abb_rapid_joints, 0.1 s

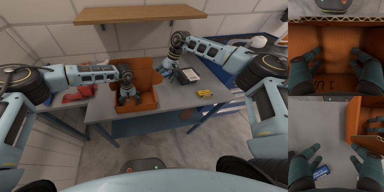R joints 96 36 -96 71 -73 86 123, 556 -177 113, -7 20 -98, -2 98 20, 74, tips 19 -46 131, 19 45 131, -19 46 131, -19 -46 131. L joints 96 19 -110 87 -83 73 158, 481 42 17, 0 0 -100, -3 100 0, 74, tips 19 45 131, 19 -45 131, -19 -44 131, -19 45 131. Torso joints 639. Base. Head -6 52. Camera 125 -8 513, 61 -6 -79, -10 -99 0
T_ROB_R: MoveAbsJ [96.1,35.8,-96.1,71.5,-72.6,86.1,123.4], vmax, fine, tool0;
T_ROB_R: g_MoveTo 74.1;
T_ROB_R: Set_thumb [18.5,-45.8,131.4];
T_ROB_R: Set_index [18.6,44.5,131.4];
T_ROB_R: Set_middle [-18.6,45.7,131.0];
T_ROB_R: Set_ring [-18.6,-45.6,130.9];
T_ROB_L: MoveAbsJ [95.7,18.5,-109.6,86.9,-83.4,72.5,157.9], vmax, fine, tool0;
T_ROB_L: g_MoveTo 73.8;
T_ROB_L: Set_thumb [18.6,45.3,131.2];
T_ROB_L: Set_index [18.6,-44.8,131.2];
T_ROB_L: Set_middle [-18.6,-44.4,131.2];
T_ROB_L: Set_ring [-18.6,44.9,131.1];
Set_torso [639.4];
Set_base [0.0,0.0,0.0];
Set_head [-6.0,52.0];

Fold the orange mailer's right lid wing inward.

T_ROB_R: MoveAbsJ [97.2,41.6,-96.6,84.6,-74.9,81.7,130.5], vmax, fine, tool0;
T_ROB_R: g_MoveTo 75.9;
T_ROB_R: Set_thumb [18.5,-46.0,131.4];
T_ROB_R: Set_index [18.6,46.4,131.2];
T_ROB_R: Set_middle [-18.6,45.2,131.0];
T_ROB_R: Set_ring [-18.6,-46.0,130.8];
T_ROB_L: MoveAbsJ [94.6,18.0,-110.3,86.0,-84.0,71.5,157.7], vmax, fine, tool0;
T_ROB_L: g_MoveTo 74.4;
T_ROB_L: Set_thumb [18.6,43.0,131.4];
T_ROB_L: Set_index [18.6,-47.3,131.7];
T_ROB_L: Set_middle [-18.6,-49.5,131.3];
T_ROB_L: Set_ring [-18.6,44.6,131.1];
Set_torso [638.3];
Set_base [-0.1,0.0,0.0];
